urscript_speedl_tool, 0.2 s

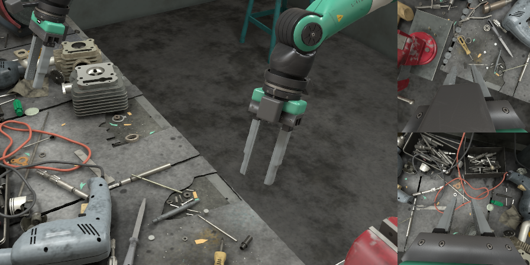R -352 544 917, -33 91 -25, -61 0 79, 35. L 107 546 619, -22 92 -33, -83 0 56, 35. Base. Camera 721, 1 60 80, 100 -1 0

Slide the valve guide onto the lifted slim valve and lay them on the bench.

speedl(in_tool([-0.016, 0.001, 0.032, 0.00, 0.00, 0.00]), a=5) # right
rq_move(142) # right
speedl(in_tool([-0.014, 0.000, 0.032, 0.00, 0.00, 0.00]), a=5) # left
rq_move(144) # left
set_base([0.000, 0.000, 0.00])
